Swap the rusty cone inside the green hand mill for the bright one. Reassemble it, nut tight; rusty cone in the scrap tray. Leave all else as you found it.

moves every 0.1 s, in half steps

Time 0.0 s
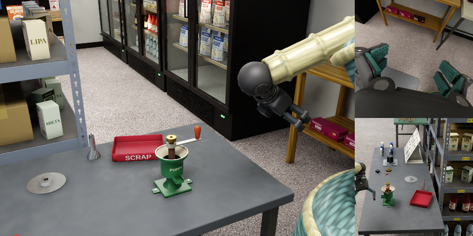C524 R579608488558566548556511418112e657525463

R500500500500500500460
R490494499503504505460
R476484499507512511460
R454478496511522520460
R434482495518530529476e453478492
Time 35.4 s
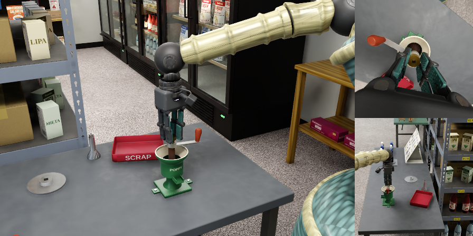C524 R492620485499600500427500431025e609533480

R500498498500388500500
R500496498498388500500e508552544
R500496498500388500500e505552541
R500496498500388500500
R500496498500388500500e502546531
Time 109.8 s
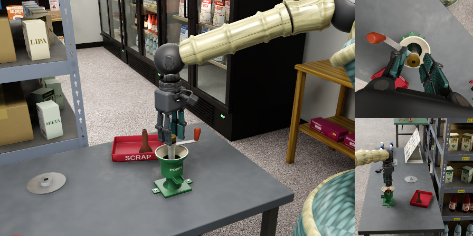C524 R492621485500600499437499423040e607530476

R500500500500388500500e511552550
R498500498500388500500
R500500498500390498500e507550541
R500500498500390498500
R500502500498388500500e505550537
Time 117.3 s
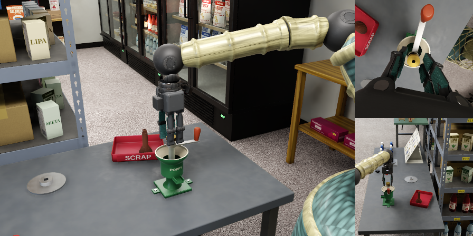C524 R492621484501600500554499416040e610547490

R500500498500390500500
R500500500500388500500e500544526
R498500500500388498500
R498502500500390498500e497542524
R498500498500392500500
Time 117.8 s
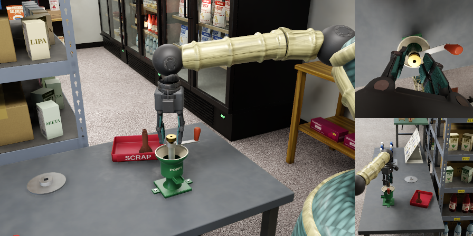C524 R492621484501600501600499503040e610558497

R500500498500394500500e501538520
R500498498500394500500
R498500500498394500500e498536518
R498500500498394500500
R500502500500400500500e498532514
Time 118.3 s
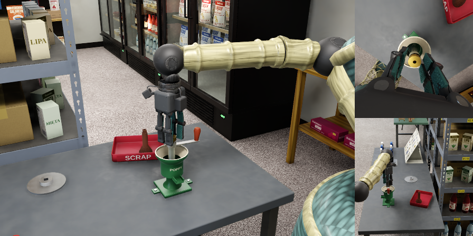C524 R492621484500600501553500585040e610567502

R500500500502412500500
R500498500500442500500e499520508
R500498498500474500500
hold
hold
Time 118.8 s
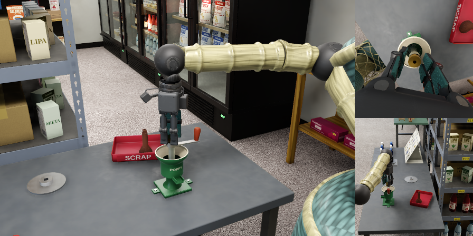C524 R492621484499600501520499598040e610571504

R500500500500510500460
R500500500500522500500
R500500500500554500500e499486494
R498500498500588500500
R498500498500604500500e500468486
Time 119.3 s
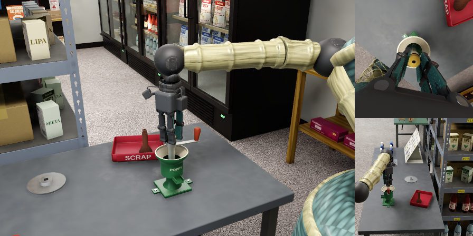C524 R492621485500600501564499577025e610568502

R498500498500606500500
R498500498500608500500e498468484
R498500498500608500500
R498500498500606500500e498466482
R498500498500606500500
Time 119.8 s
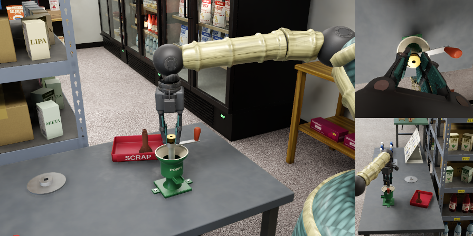C524 R492621485501600500599499489024e610559498

R498500498500608500500e501464480
R498500498500610500500
R498500498500612500500e499460476
R498500498500612500500
R498500498500612500500e498458471
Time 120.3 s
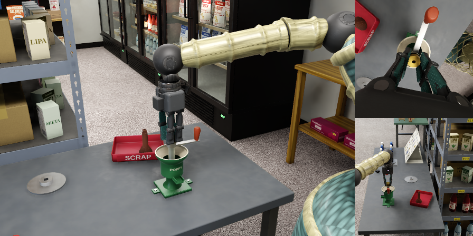C524 R492621485501600499541499409024e610548491

R498500498502612500500
R498500498502612500500e495456465
R498500498502612500500
R498500498502612500500e492452458
R498500498502612500500
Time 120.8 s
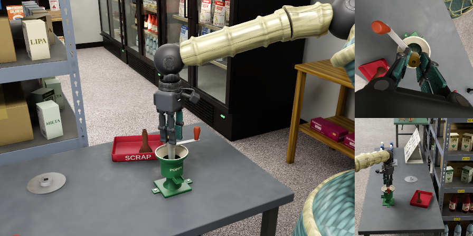C524 R492621485500600499442499418024e608536481

R498500498502610500500e484448451
R498500498502610500500
R498500498500612500500e478448440
R498500498500612500500e474450438
R498500500500612500500e471450433
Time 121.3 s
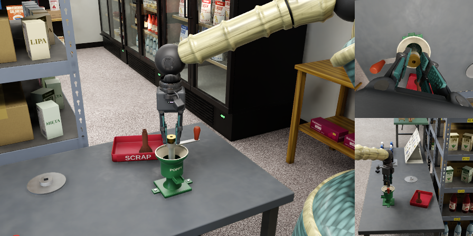C524 R492621485499600499400499508024e603522467

R498500500500612500500e465450429
R498500500502612500500e462454424
R498500500502612498500
R498500500502604498500e454462421
R498500500502592498500
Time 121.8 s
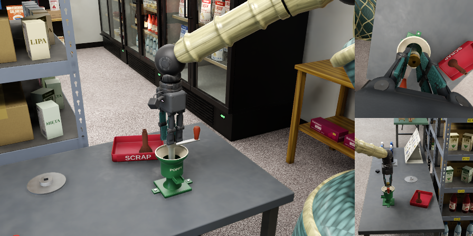C524 R492621485499600500454499589024e593510447

R498500500500562500500
R498500500500528500500
hold
hold
R498500500500490500516
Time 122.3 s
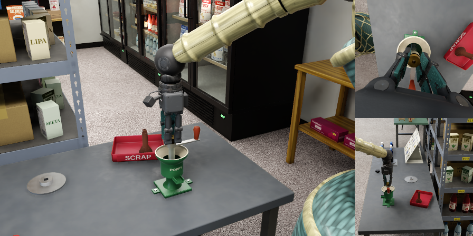C524 R492621485499600500472499596024e589507440

R498500500500476500500
R498500500500442500500e528518546
R500500500500410500500e543530572
R502500500500394500500e548538581
R500500500500392500500e542544580
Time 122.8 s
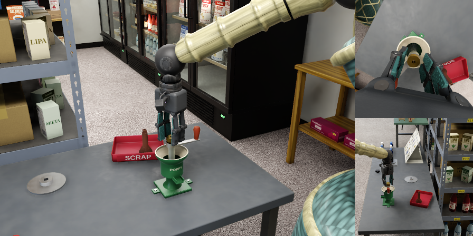C524 R492621485499600500417499556041e597513453

R498500498500392498500
R500500500500392500500e533548571
R500500500500392500500e531552571
R500500500500392500500
R498500498498392500500e520554559
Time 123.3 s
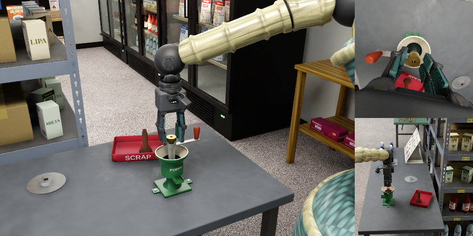C524 R492621485499600500409499459041e605526472

R498500498498392498500
R500502502500392500500e513552552
R500500500500392500500
R500500498500392500500e510550544
R500500498500392500500
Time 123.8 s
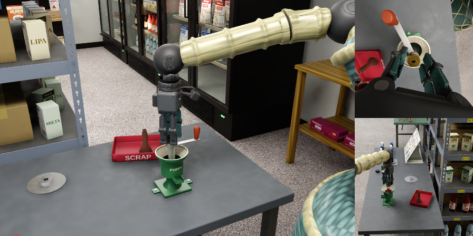C524 R492621485500600499486499401041e609539485

R500502500500392500500e505550537
R500500500500392500500
R498500500500392498500e502546531
R498500498500390498500
R500502498500390500500e500542526
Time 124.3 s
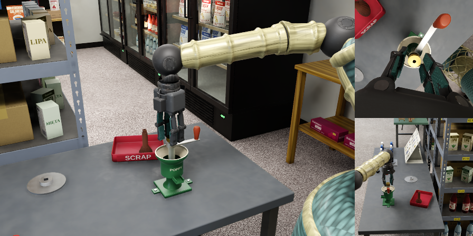C524 R492621485501600500577499436041e610551493

R500500498500394500500
R500500500500404500500e499536522
R498500500500418500500
R500500500498450500500
hold
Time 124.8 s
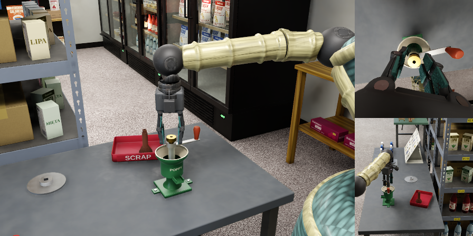C524 R492621485501600500600499499041e610559498

hold
R498500498
hold
hold
R500500500502508500460
R500500500500518500500
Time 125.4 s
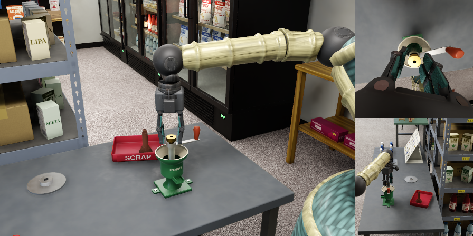C524 R492621485501600501600499497034e610559498

R500500498500538500500e499492496
R498498498500556500500
R498500498500564500500
R498500498500564500500e498478486
R498500498500564500500
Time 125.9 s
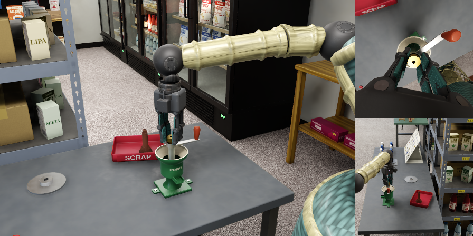C524 R492621485501600500587499451027e610554495

R498500498500566500500e498478486
R498500498500566500500
R498500498500564500500e496478485
R498500498500564500500
R498500498500564500500e496476483
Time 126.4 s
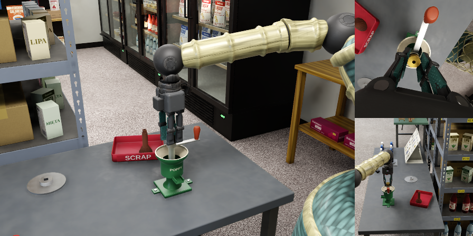C524 R492621485501600499544499410027e610548491

R498500498500566500500
R498500498500566500500e496474481
R496500497500564500500
R496500497500564500500e495474479
R496500497500564500500
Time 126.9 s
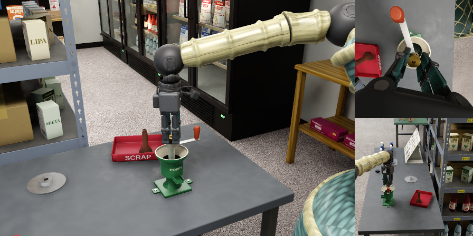C524 R492621485500600499485499401027e609541486

R498500498500564500500e495472477
R498500498500564500500
R498500498500566500500e493472475
R496500497500566500500
R496500497500564500500e492470473
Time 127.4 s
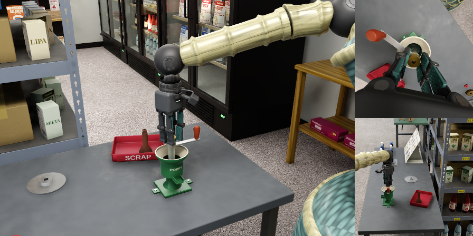C524 R492621485500600499431499428027e608533479

R496500497500564500500
R498500498500564500500e490470468
R498500498500564500500
R498500498500564500500e486472466
R499500496502564500500
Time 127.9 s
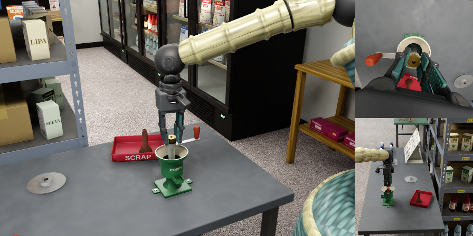C524 R492621485499600499402499479027e605525471

R499500496502564500500e485470464
R498500498500566500500
R498500498500566500500
R498500498500564500500e479472459
R498500498500564500500
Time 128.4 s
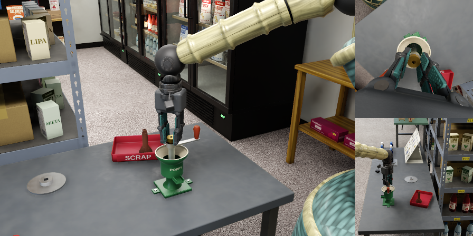C524 R492621485499600500408499539027e600517460

R499500496500564500500e478474457
R499500496500564500500
R499500496500564500500e476476454
R499500496500564500500
R499500496500564500500
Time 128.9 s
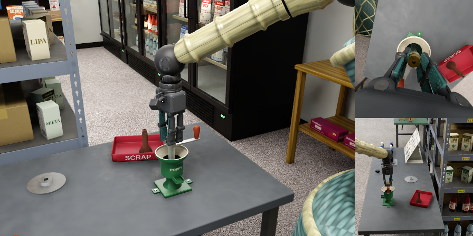C524 R492621485499600500446499584027e593510448

R501500496500560500500e472482454
R501500496502538500500
hold
hold
R500500500500500500500
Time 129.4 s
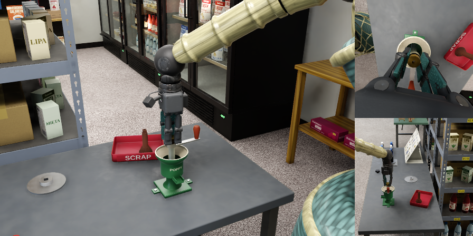C524 R492621485499600500473500596027e590508441

hold
hold
hold
R500500498500490500514
R501500496500478500500
R501500496500450500500e523514535
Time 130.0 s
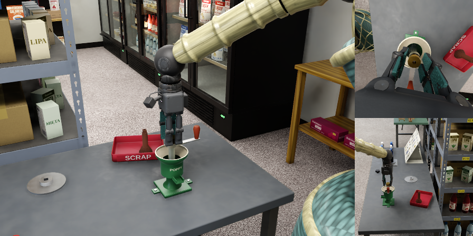C524 R492621484499600500466500594042e590508443

R500500498500424500500
R500502502500412500500e539532568
R500500502500408500500
R500500500500408500500e535540567
R500500498500408500500
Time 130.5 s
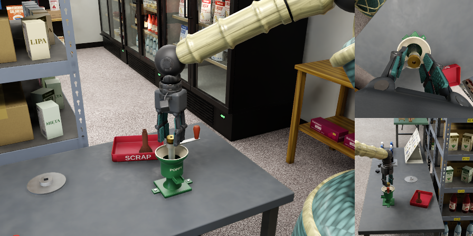C524 R492621484499600500409499542041e600516459

R500502500500410500500e528542562
R500500500500410500500
R500500500500412500500e521542553
R500500498500422498500
R500500498498452500500
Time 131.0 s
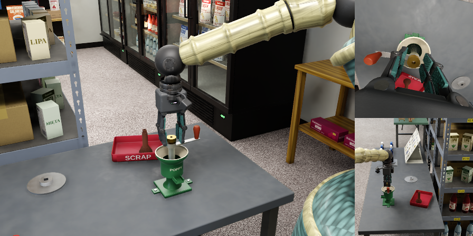C524 R492621484499600500407499463041e606527473

hold
hold
hold
R498500500500508500460
R498500500502520500500e495494491
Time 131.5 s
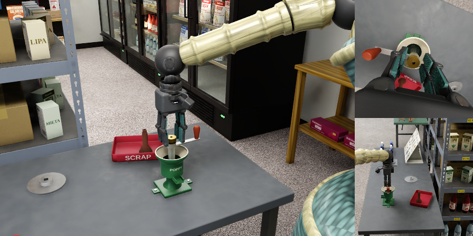C524 R492622484499600499409499458036e606528474

R500500500502538500500
R498500498500554500500
R500498498498562498500e484472466
R500498498500564498500
R500498498500566500500e483470461
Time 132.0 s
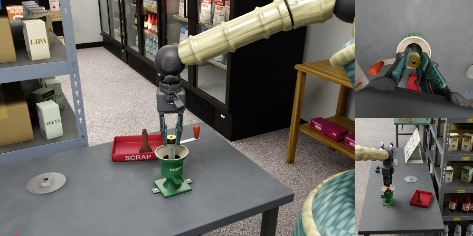C524 R492622485499600499400499504025e603522467

R500498498500566500500
R500498498500566500500e479470459
R500500500500480500500
hold
hold
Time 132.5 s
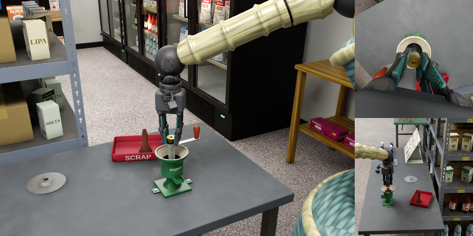C524 R492622485499600499402499520024e602519464

hold
hold
R500498498500518500500e497494490
R500498498500540500500
R500498498500546500500e488482470
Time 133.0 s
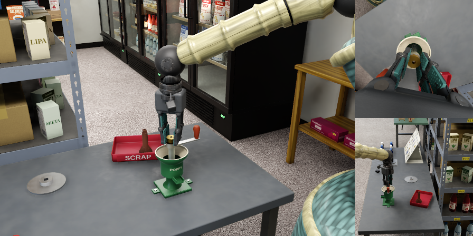C524 R492622485499600499405499531024e601518462

R500498498502540500500
R500498500500528500500
hold
hold
hold
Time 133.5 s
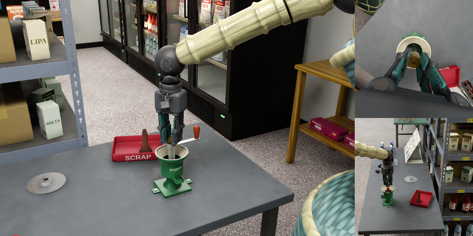C524 R492622485499600500412500547024e599516458

hold
R500498498500506502535
hold
hold
R500500500
hold
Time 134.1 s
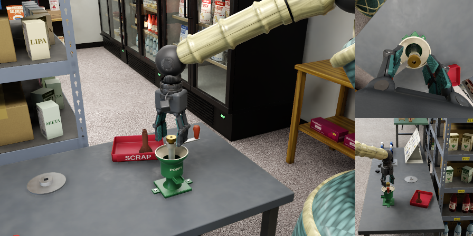C524 R492622485498600499413499549060e599516458

hold
hold
hold
R500494500
R500484500
R502468498502500500500e513492496
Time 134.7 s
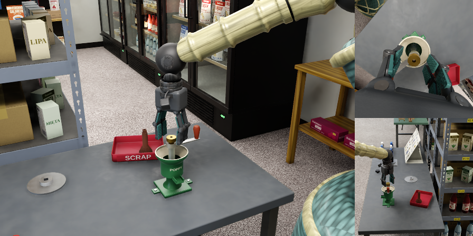C524 R492619485498600500413499549060e600515457

R506454497502504502500e524488489
R521444495505512511500e548476472
R542438490509520519500e583462453
R562436486516532528500e620462450
R573440484519542537500e649476458
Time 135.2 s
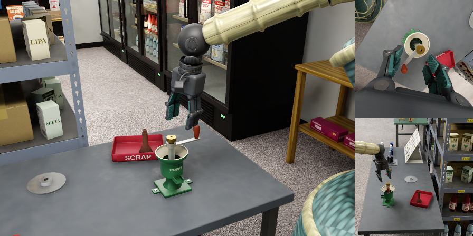C524 R502604482482598511426480564060e618508449

R573450486517540539500e645486455
R567458485514532530500e616488445
R553470485509522519500e589500468
R540486489507512511500e572518506
R527498498503506506500e549524523
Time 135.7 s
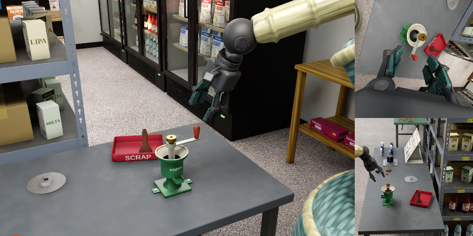C524 R517596479466590526449458575060e648508440

R512502500e522514515
Re503504505
hold
hold
R502500502
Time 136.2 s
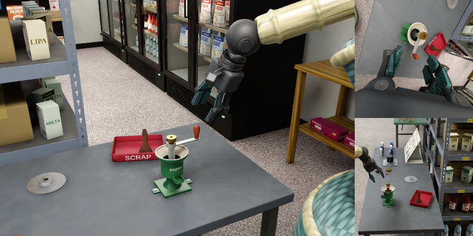C524 R518596479465590527449458575060e651509442

hold
R500500500
hold
hold
hold
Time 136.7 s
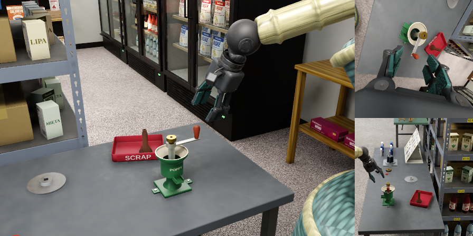C524 R518597479465590527449458575060e651510442

hold
hold
hold
hold
hold
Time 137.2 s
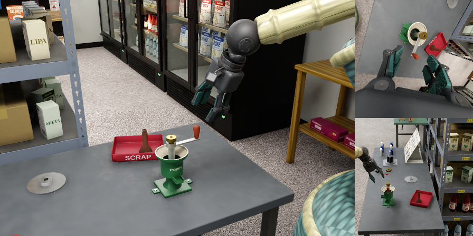C524 R518596479465590527449458575060e651510442

done
